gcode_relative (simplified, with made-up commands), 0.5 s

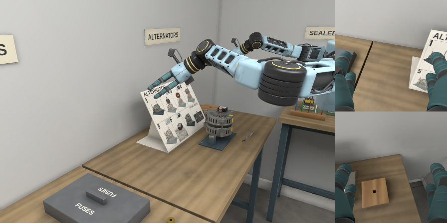R 626 -345 332, 77 -16 -62, -20 -98 0, 112, tips 19 -66 131, 19 66 131, -19 66 131, -19 -66 131. L 628 353 332, 77 16 -61, 20 -98 0, 112, tips 19 66 131, 19 -66 131, -19 -66 131, -19 66 131. Base. Camera 122 1113 565, 50 -80 -34, -85 -53 0

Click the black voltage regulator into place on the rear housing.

M2
